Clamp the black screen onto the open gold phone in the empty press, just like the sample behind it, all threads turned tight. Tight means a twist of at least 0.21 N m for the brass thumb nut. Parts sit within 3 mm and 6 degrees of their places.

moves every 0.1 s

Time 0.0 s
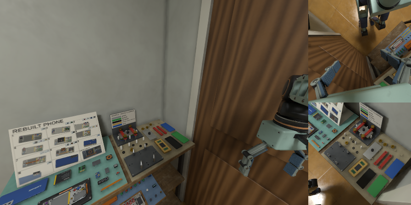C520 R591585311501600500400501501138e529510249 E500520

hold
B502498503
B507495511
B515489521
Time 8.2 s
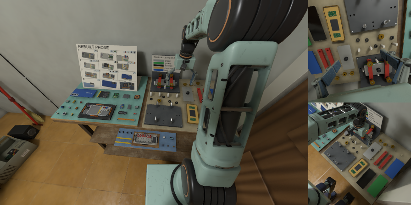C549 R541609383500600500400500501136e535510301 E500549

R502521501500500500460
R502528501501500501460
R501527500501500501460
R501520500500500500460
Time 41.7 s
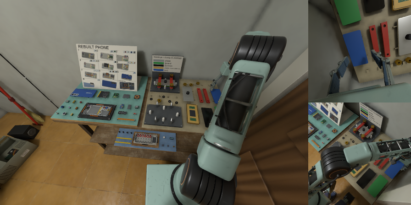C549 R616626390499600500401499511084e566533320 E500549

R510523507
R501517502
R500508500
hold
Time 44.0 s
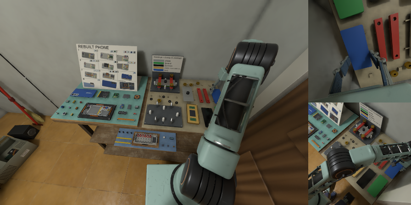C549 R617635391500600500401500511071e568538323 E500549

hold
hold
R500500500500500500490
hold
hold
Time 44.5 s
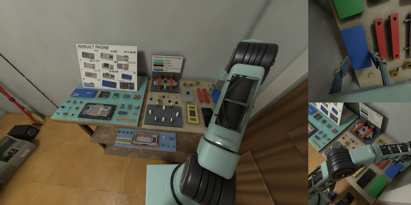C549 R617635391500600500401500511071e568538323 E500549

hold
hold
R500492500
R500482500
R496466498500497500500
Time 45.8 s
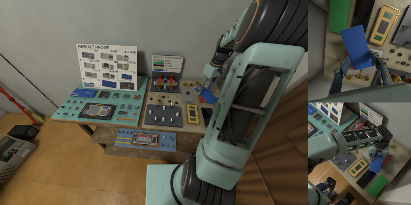C549 R578617375501600501411501454071e548511300 E500549

R442499474499475501500
R441499475499476501500
R440500474499476500500
R441500474500476500500
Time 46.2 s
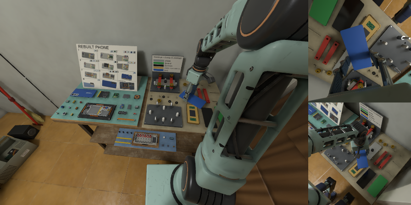C549 R552617364501600501434501425071e540505288 E500549

R441499474500476501500
R440499474499475501500
R441500475499476501500
R442503476499476501500
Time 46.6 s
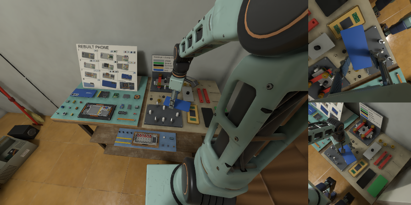C549 R530617354501600501462501408071e534501278 E500549

R447507477500478501500
R464517484500485500500
R483523492499493500500
R495518499499497501500
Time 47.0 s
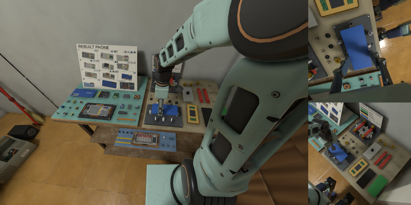C549 R510623346501600501489501401071e531502279 E500549

R499509500
hold
hold
hold
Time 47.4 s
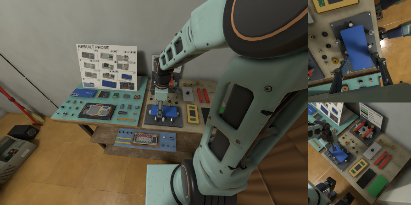C549 R510625346500600500490500401071e531502280 E500549

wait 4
R501501501
R501502501
hold
hold
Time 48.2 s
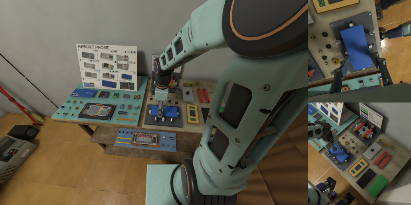C549 R510626347500600500490500401071e531502281 E500549

hold
R500501500
R500504500
R500507500
R500510500
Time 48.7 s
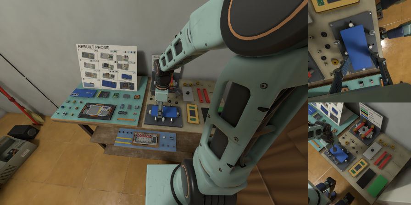C549 R510628347500600500490500401071e531502282 E500549

R500511500
R500511500
R500510500
R500508500
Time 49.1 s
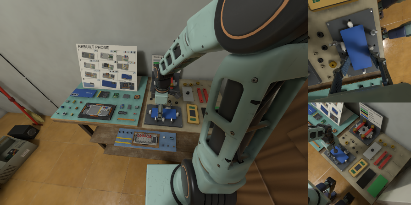C549 R510632346500600500490500401071e531503285 E500549

R500505500
R500503500
hold
hold
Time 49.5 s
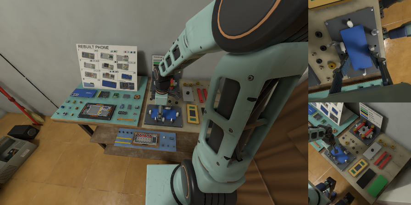C549 R510634347500600500490500401071e531504286 E500549

R500500500500501500510
R500500500500500500507
R500500500500500500500
hold
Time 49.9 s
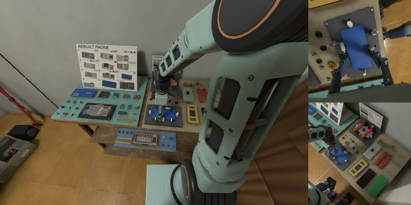C549 R510634347500600500489500401078e531504286 E500549

hold
hold
R500494500
R501486500499500500488
R503474503498500500500
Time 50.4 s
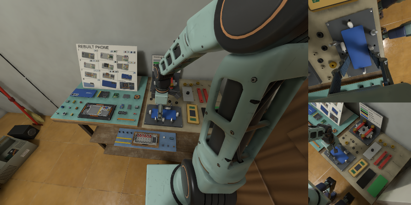C549 R510631347500600500489500401072e531503284 E500549

R508468508495501501460
R520476520490502501460
R531491531486503501460
R527509528487503501500
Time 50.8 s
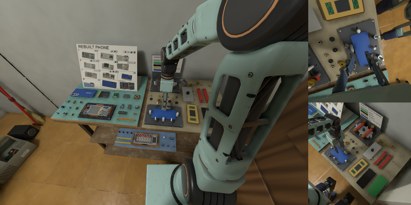C549 R516621352499599490487490401042e534505291 E500549

R517519516492502501500
R507517506
R503510502
hold
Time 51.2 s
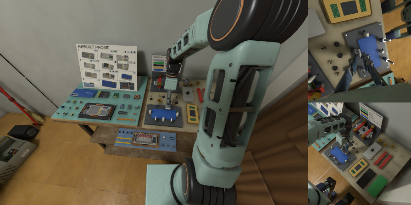C549 R523627358497598480485479403020e536510301 E500549

hold
hold
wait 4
R500501500
R499503499
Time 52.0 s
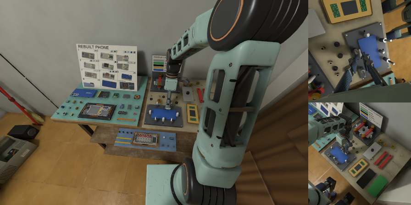C549 R523628359497598480485480403020e536510301 E500549

R499505499500501500500
R500506499
R500506498
R500506498
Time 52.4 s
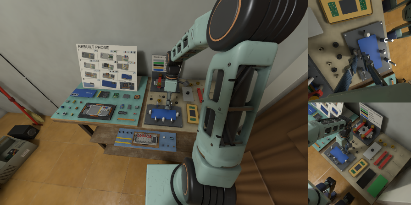C549 R523630358497598480484480403020e536511302 E500549

R500505499
R500504500
R500504499
R500503499
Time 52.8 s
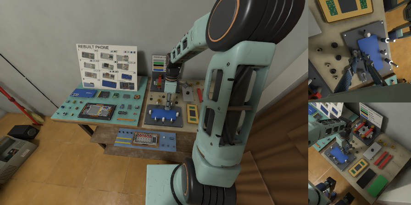C549 R523632357497598480484480403020e536511302 E500549

R500502500
hold
hold
hold
R500500500500500500490
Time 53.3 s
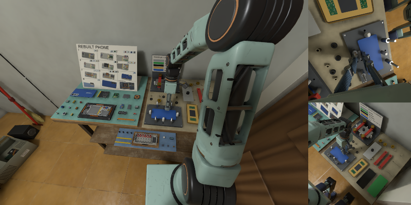C549 R523633358497598480484480403020e536511303 E500549

hold
hold
hold
hold
R500500500500500500496
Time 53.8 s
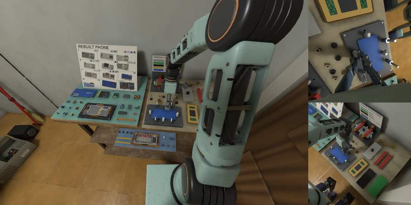C549 R523633358497598480484480403013e536511303 E500549

hold
hold
R500495500
R499489498
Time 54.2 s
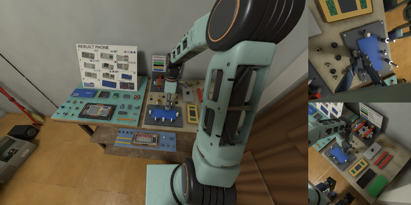C549 R523632357497598480484480403013e536511302 E500549

R495484493504499499500
R490484487508498498500
R485490480512497498500
R483500478512496499500
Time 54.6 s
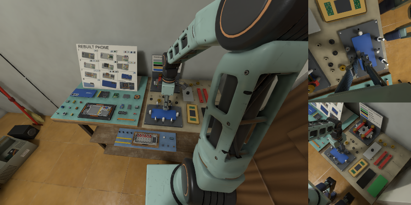C549 R518626351500600494487494401013e534505290 E500549

R487508483509497499500
R494513492505499500500
R498512498
R500506500500500500500
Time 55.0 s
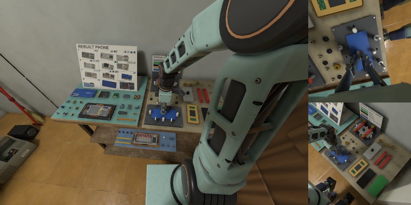C549 R515631348500600501489501401013e532503284 E500549

R500502500
hold
R500500500
hold
hold
R500500500500500500510
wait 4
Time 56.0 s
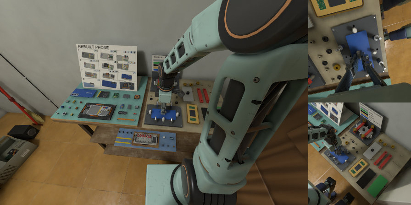C549 R515631348501600500489501401013e532503284 E500549

hold
hold
hold
R500499500
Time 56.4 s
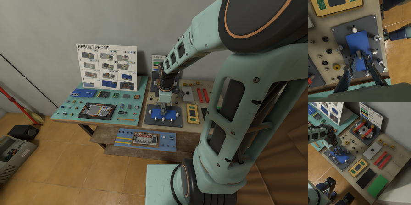C549 R515631348501600500489501401023e532503284 E500549

R500497500
R501494500500500502500
R501492500501500506500
R503493500501500511500
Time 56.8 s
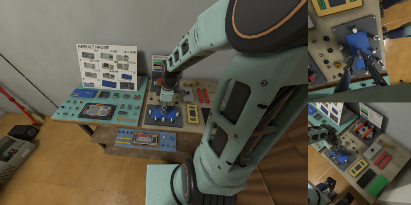C549 R515629348497600501489501401023e533502282 E500549

R503494499501500516500
R504495499501500518500
R504496499502500518500
R504497500502500518500
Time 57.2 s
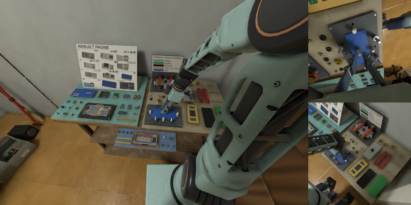C549 R517627347469595504489500401023e537502279 E500549

R504499500502499519500
R504501500502499519500
R504502500502500519500
R503502500502500518500
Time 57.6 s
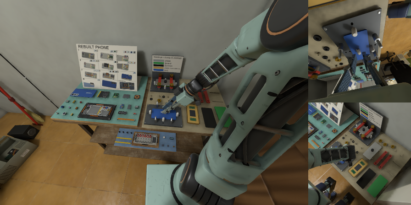C549 R518627347447584506489500401023e546504284 E500549

R503503500502500516500
R502503500501500513500
R501502499501500509500
hold
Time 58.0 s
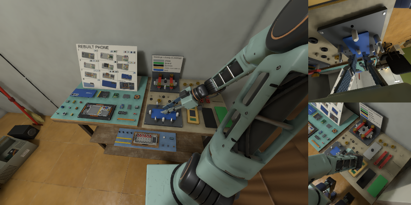C549 R519628347431572508489501401023e555508290 E500549

R500500500500500501500
hold
hold
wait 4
R500501500
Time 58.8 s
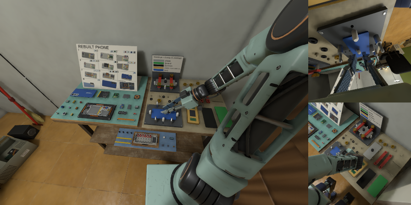C549 R519628347430571508489500401023e555508290 E500549

R501504499
R501505499500499500500
R500506500
R500506501
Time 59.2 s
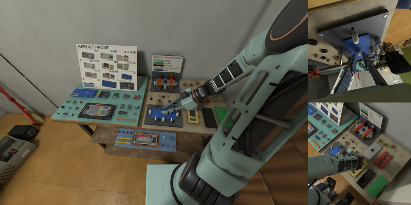C549 R519630347430571507490501400023e557509291 E500549

R500506500
R500504500
hold
hold
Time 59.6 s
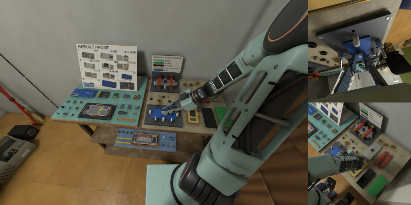C549 R519631347430571507490500400023e557510293 E500549

hold
R500500500500500500477
hold
hold
hold
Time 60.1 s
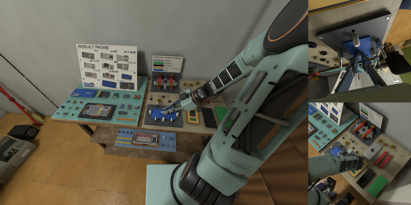C549 R519631347430571507490501400013e557510293 E500549

hold
hold
hold
hold
R500492500
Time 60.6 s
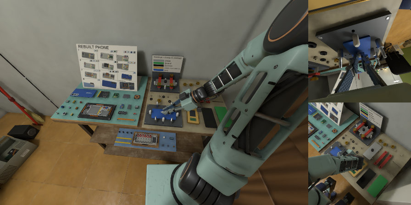C549 R519631347430571507490500400012e557510293 E500549

R500485500500502499500
R501482500498509491500
R501484501496517483500
R500486501495521479500
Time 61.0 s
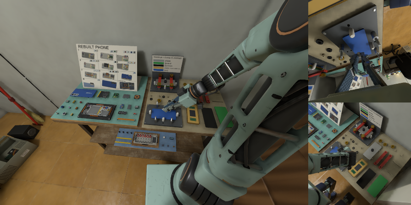C549 R520624347445582515473500404012e547503281 E500549

R500488502493522479500
R501489504491521480500
R500490506490521482500
R499492507489521483500
